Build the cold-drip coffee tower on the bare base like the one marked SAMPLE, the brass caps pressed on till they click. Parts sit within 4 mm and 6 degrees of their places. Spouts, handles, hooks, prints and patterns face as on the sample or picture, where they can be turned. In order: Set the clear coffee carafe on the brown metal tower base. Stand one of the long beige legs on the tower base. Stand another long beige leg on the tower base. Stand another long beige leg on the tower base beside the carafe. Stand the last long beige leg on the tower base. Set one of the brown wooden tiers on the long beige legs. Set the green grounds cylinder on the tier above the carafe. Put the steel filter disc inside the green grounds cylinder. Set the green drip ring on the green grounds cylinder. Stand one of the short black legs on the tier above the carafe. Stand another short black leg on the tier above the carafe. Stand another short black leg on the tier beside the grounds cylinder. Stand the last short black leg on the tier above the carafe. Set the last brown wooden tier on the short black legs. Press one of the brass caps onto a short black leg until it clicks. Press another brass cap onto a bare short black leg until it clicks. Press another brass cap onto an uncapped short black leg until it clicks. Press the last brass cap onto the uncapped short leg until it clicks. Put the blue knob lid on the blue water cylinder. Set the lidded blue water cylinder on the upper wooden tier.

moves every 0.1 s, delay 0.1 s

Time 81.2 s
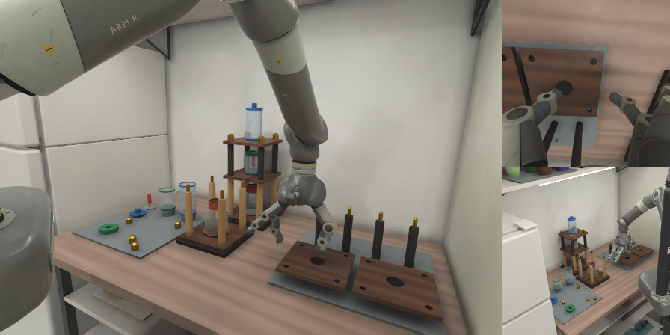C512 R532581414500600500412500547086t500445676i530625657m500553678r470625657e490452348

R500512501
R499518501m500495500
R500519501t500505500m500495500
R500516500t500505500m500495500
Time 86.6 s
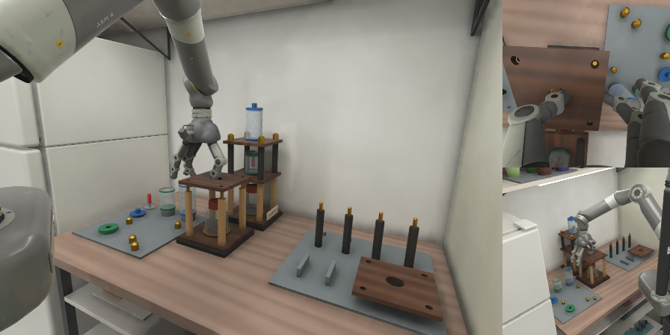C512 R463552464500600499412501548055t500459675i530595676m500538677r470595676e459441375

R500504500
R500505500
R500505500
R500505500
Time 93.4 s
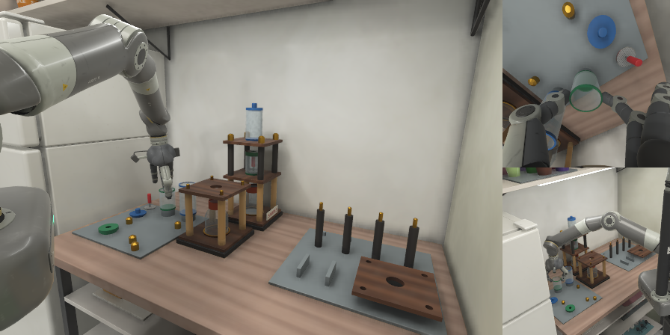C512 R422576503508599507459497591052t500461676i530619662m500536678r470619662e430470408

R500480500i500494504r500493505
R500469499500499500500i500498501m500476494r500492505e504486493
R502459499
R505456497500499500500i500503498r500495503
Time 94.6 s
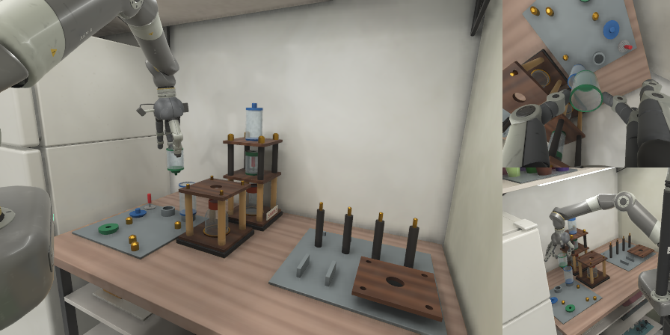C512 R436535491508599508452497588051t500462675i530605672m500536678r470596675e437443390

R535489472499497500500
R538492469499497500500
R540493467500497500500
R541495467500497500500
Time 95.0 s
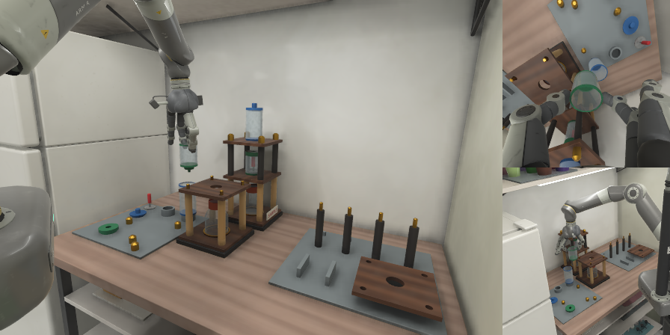C512 R451529478508599508448497586051t500462675i530605672m500536678r470596676e443434378

R540496468499498500500
R537502470499498500500
R532508474
R522513482499499500500
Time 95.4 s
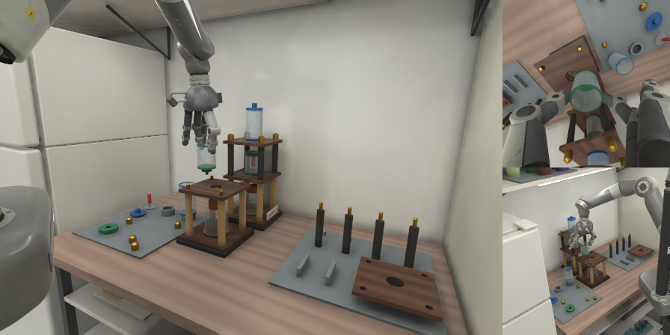C512 R468528464507599508445497583051t500462675i530605672m500536678r470596676e448428365

R512515491
R504513497
R501507499
hold
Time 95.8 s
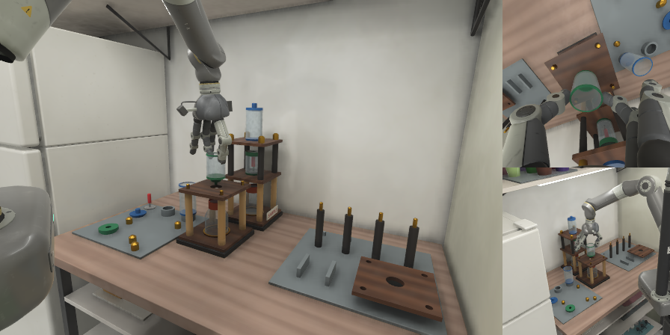C512 R474534458507599508444497583051t500462675i530605672m500536678r470596676e451428363

R500500500
hold
hold
hold
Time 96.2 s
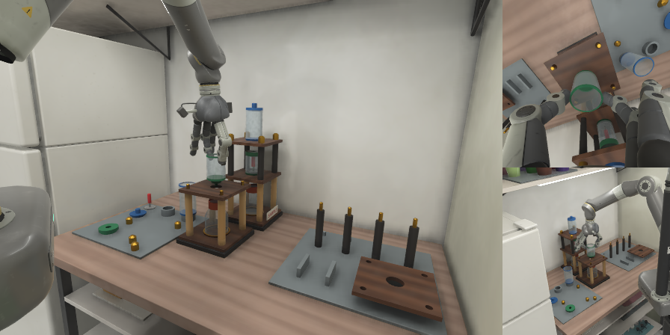C512 R474535458507599508444498583051t500462675i530605672m500536678r470596676e451428364

R500502500
R500504500
R500505500
R500505499501500501500
R500505499
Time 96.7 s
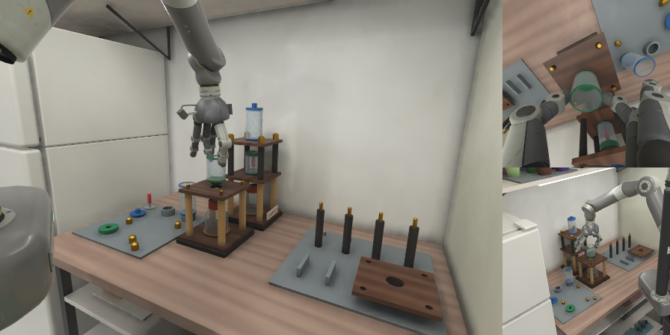C512 R474536458507599508444498583051t500462675i530605672m500536678r470596676e451428364

R501505500
R500504500
R500504500
R500504500
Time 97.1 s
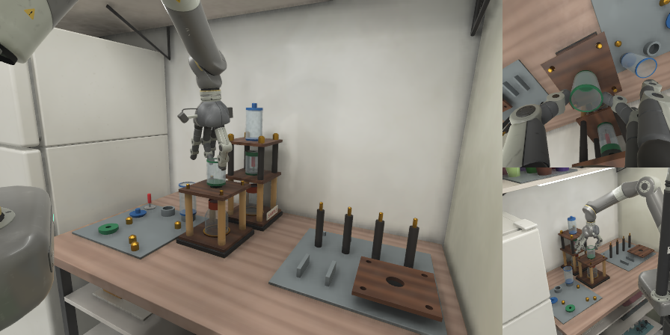C512 R474539458506599508444497583051t500462675i530605672m500536678r470596676e452429364

R500504500
R500504500
R500504500
R500505500
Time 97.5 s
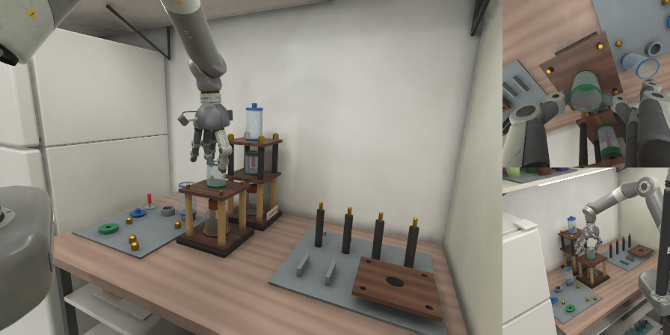C512 R474541458506599508444496583051t500462675i530605672m500536678r470596676e453429365

R500505500e504503501
R500500500
hold
hold
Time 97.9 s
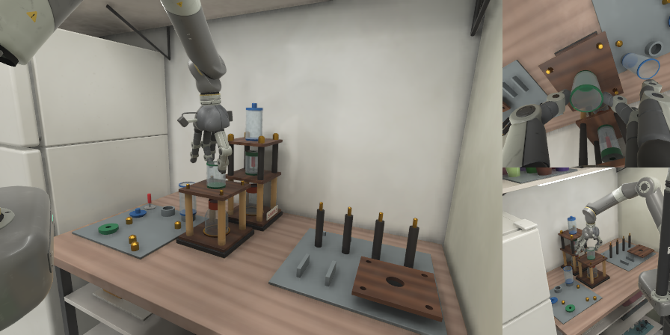C512 R474541458506599508444497583051t500462675i530605672m500536678r470596676e453430365

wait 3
Rt500514497i500503498m500476494r500499501
R500500499t500507499i500501499m500488498r500499500
Rt500499500i500501500m500500501r500500499
Rt500498500i500501500m500501500r500501500
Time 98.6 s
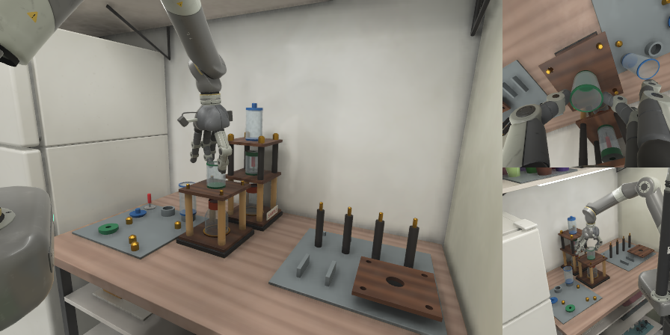C512 R474541458506599508444496583052t500462675i530604673m500537678r470595676e453430365

R500500500t500497500m500502500r500501500
Rt500496500m500503499
R500498500t500493500i500506496m500507499r500509495
R499491500i500508495m500506500r500517491
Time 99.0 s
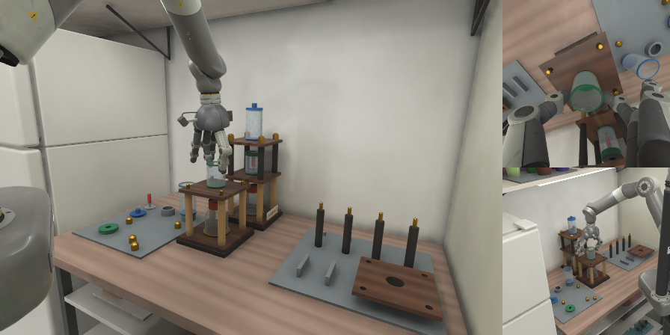C512 R474541458506599508444496583059t500458675i530604673m500540678r470596676e453430365

R497482502500499500500i500513490r500520488
R491479507501496499500i500509494r500516489
R482481513501492499500r500512491
R472488521501490499500i500511491r500508493
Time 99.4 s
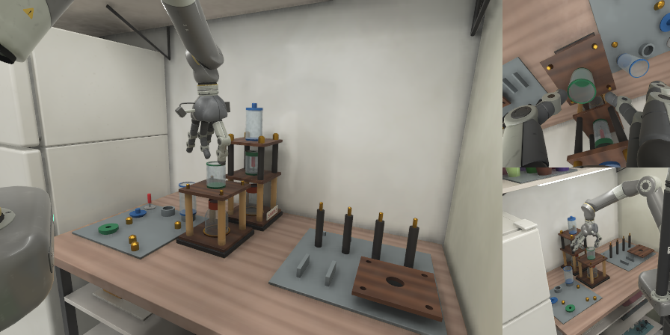C512 R471534460507599510440496580068t500453675i530614666m500545678r470617663e451428363

R465496527502488499500i500509492r500505496
R460504530503485499500
R458508531503483499500i500502498
R459512531503482499500
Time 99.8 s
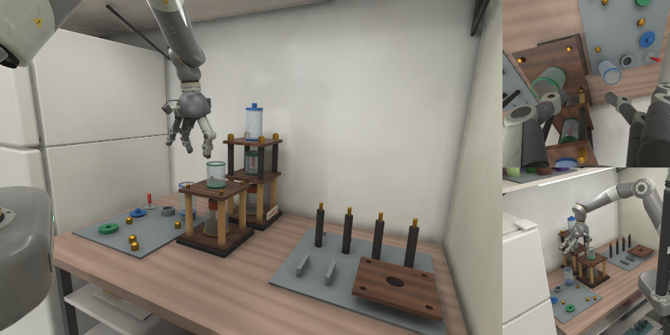C512 R456533473506599514425495566069t500453675i530621661m500545678r470625657e448430369

R460514530504481499500i500503497
R461514529504481500500i500505496
R462513528504482500500
R463513528504482499500
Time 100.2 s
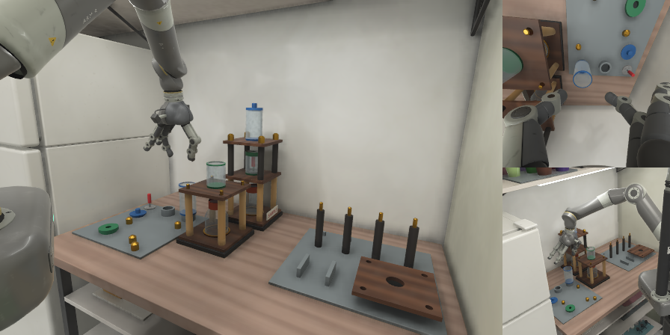C512 R438539487502598519409494542069t500453675i530622660m500545678r470624657e446437380

R463513528504482499500i500503497
R462514528504482499500
R463516528504482499500
R462519529504482500500
